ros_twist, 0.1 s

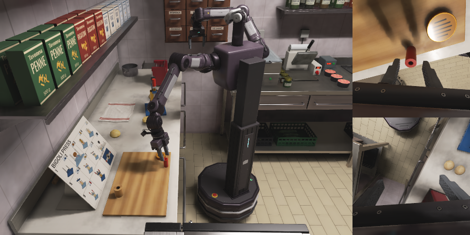R 439 73 430, 0 0 -100, 0 100 0, 110. L -253 674 81, -20 -14 -97, 59 -81 0, 44. Base. Camera -1268 1086 973, 77 -37 -51, -45 -90 -2

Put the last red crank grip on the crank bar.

right_twist: {linear: {x: 0.000, y: 0.000, z: 0.000}, angular: {x: 0.00, y: 0.00, z: 0.00}}
right_gripper: {position: 0.110}
left_twist: {linear: {x: -0.016, y: -0.004, z: -0.085}, angular: {x: 0.00, y: 0.00, z: 0.00}}
left_gripper: {position: 0.044}
cmd_vel: {linear: {x: 0.000, y: 0.000}, angular: {z: 0.00}}
